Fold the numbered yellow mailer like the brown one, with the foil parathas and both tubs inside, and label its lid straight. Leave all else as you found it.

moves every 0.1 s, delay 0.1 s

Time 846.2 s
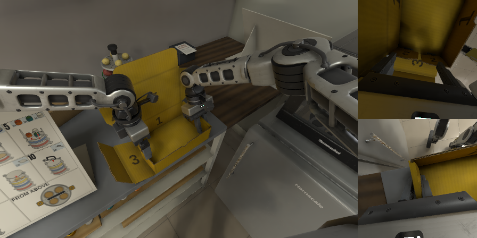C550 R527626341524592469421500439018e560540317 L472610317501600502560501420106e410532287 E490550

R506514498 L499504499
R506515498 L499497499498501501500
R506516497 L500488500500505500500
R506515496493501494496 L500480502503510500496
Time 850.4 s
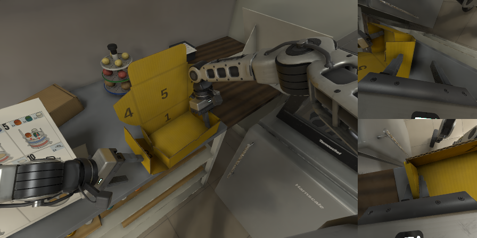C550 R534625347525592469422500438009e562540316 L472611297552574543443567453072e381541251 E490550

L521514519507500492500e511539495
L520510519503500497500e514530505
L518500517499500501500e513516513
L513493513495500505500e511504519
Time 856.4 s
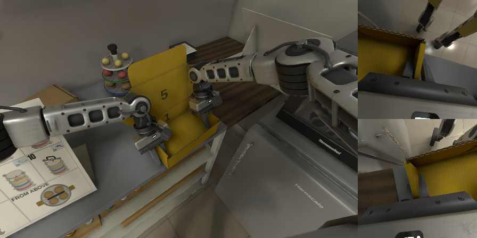C550 R533626347524593471422501438009e561541317 L489626310526592471422502437018e419555286 E490550

hold
L500507495
L502497497
L503495498
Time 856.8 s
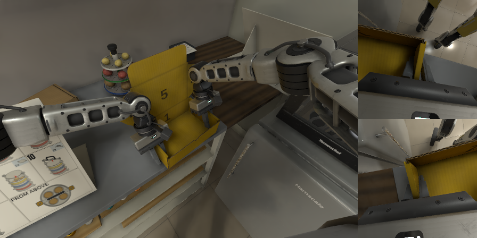C550 R534626347524593471422501438009e562540316 L489625309525592470422501437019e419555286 E490550

L503496500494500496481
L502498500
L501498498
L500498498
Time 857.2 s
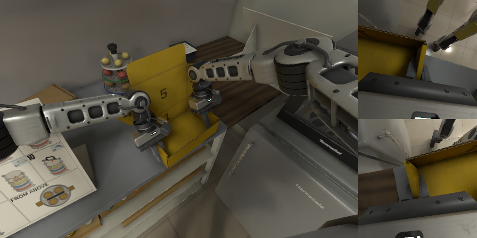C550 R534625347525592469421500438009e561540316 L490623309528590467423500436009e419555286 E490550

L499498497498501499500
L499498497
L499498497
hold
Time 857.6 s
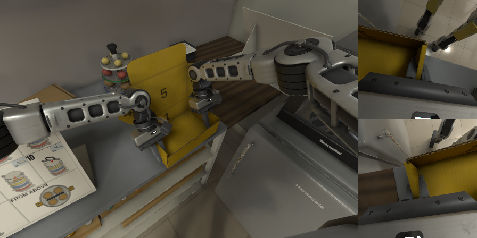C550 R533625346524592468421499438009e561540316 L490622309527590466423499436009e419554286 E490550

hold
hold
L498503495
L496505494499501498510
L495506493499501498508
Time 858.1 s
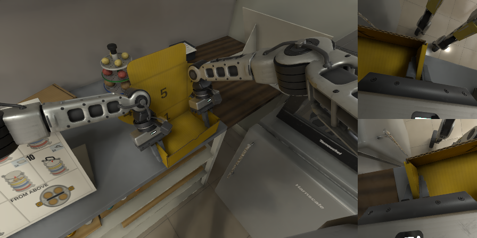C550 R533625346525592468421500438009e561540316 L490622309527590466423500436009e419554286 E490550

L494506492
L495509496
L496513496
L495516496
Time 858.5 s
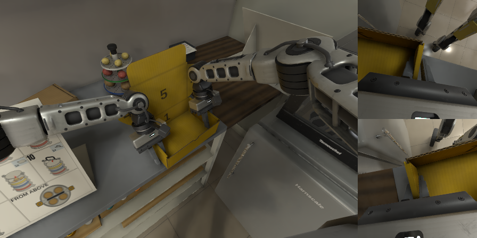C550 R533626347524592470421501438009e561540316 L489623308528590466422501437018e418555285 E490550

L494519496
L494521495
L494523495
L494523494
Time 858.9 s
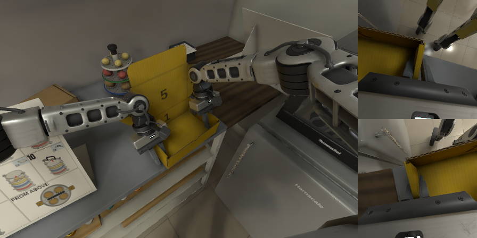C550 R533626347523593471421500438009e562540317 L489625309528591469422502437018e418556285 E490550

hold
hold
hold
R506501496492500494511 L499509496492500497503
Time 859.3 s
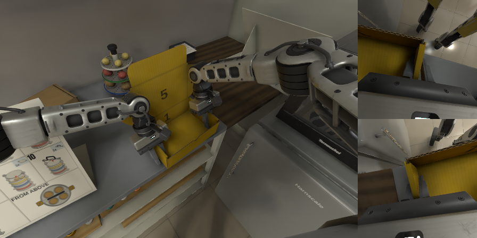C550 R533626347523593471421500438009e562540317 L488626310526592471422502437018e418556286 E490550

R506496495492498494523 L502499499492500497514
R504493495 L504495501
R501491496495500497503 L503490502496499497500
R499481500502502502500e510482502 L500473503500500501500
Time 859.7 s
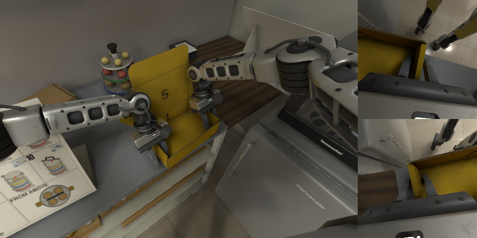C550 R535623345528590467423501437035e562539315 L490623308527590467422500437032e419555285 E490550

R497469503508503506504e527469500 L494455504506500505500
R498458505511504508500e535464498 L489451501509500507500
R499453507511504509503e534465494 L483455497510500508500
R503452513511504509500e533466490 L473462492511500509500
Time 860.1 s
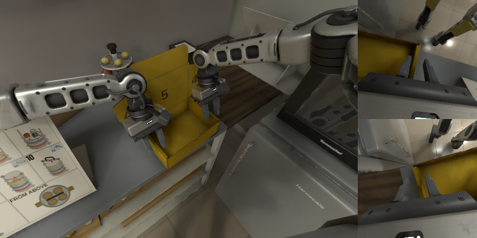C550 R534609347518596477420501440042e571528315 L486605309520595476423500437032e415545286 E490550

R509454518511504509504 L463469488511500509503
R516458524512504509500 L457476485508499507500e466477479
R521465528512503509504 L456482484506499505503e464481473
R519474524511503509500 L453487483505499505500
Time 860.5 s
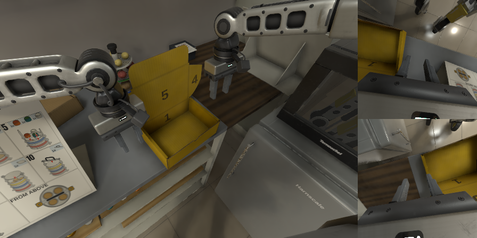C550 R539589355504600494416500445050e585516311 L470592304509599490423501436038e402533280 E490550

R514482518511504508500 L451489482505500505500
R507491509507502505500 L450491481504500505500
R502497503 L450491482504499504505
L452492480503497503500
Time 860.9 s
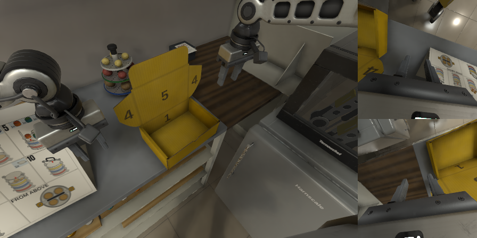C550 R544583362494600507415498448050e594514306 L449588296502600498424500435043e387529264 E490550

L453493477501496502503
L454494476500496501500
L454494476500495500503
L454495475499495500500
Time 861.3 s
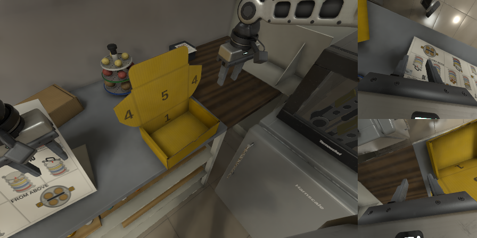C550 R544583362494600506415498448050e595514306 L428585286500600500427500431049e376528240 E490550

L454497474499495500500
L456498472500495501500
L458499469500495501500e507503441
L460501466499496500500e512505443
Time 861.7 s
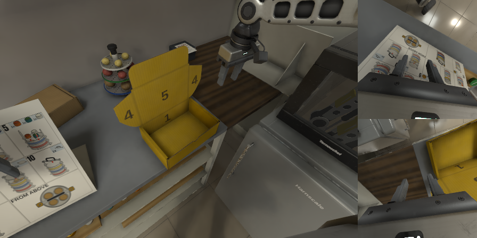C550 R544583362494600506415498448050e595514306 L409583274500600500433500426049e374527213 E490550

Re500501500 L461502464499496500500e517505445
L462502463500496501500e521502449
L463503463500496501500e523501454
L463504463500496500500e525503459
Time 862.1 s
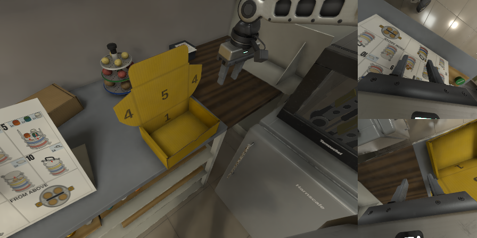C550 R544582362494600506415498448050e595514306 L392583258500600500437500422049e382528189 E490550

L462504463500495500500e525503464
L462504463499495501500e522501472
L463504464499496501500e520499476
L463504466500496500500e517500482
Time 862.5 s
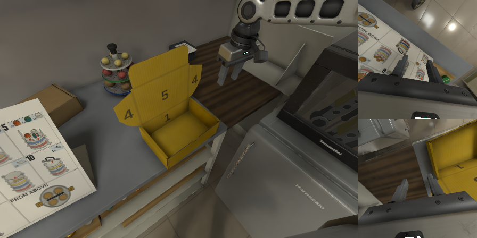C550 R544583362494600506415499448050e595514306 L376585242500600500443500418049e392529173 E490550

L462505467500496500500e513501487
L460506471499496500500e505499495
L457507476499495501500e499501501
L454508481500495501500e492502508
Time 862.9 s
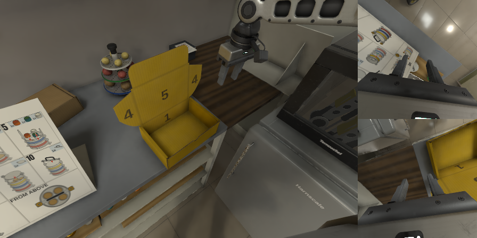C550 R544583362494600506415498448050e595514306 L359587228501600500448500414049e398530168 E490550

L451509485500495501500e487502513
L448511490500495500500e481503521
L448511494500495500500
L457509497500496501500
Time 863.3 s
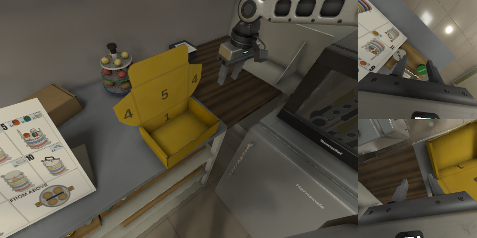C550 R544582362494600506415498448050e595514305 L337592222501600500455501411049e392531173 E490550

L470506498499497501500
L484503500499498501500
hold
hold
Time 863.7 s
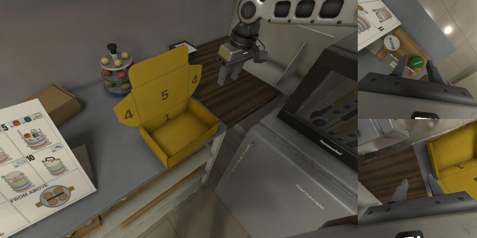C550 R544583362494600506415499448050e595514305 L326594221500600500459500409049e386530182 E490550

hold
L500500500
hold
L500500499
L500500498
hold
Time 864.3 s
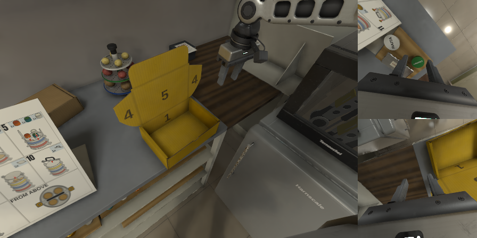C550 R544583362494600506415499448050e595514306 L326594221500600499459500409049e386530182 E490550

hold
hold
L500500500501493496500
L500500500501486493486
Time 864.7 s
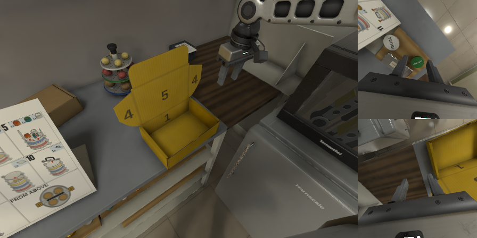C550 R544583362494600506415499448050e594514306 L326594220501600500460500408049e386530181 E490550

L500500500501483491500
L500500502500482491475e494505513
L502502506500482491500
L504504512501483491478
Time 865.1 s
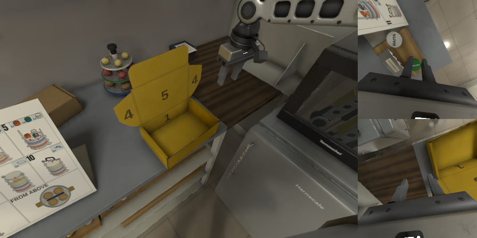C550 R544583362494600506415499448050e594514306 L326594221513599503485505401022e383531186 E490550

L505505517501483491500
L506506520500483492500
L507507520500483492500
L508508520501483491500
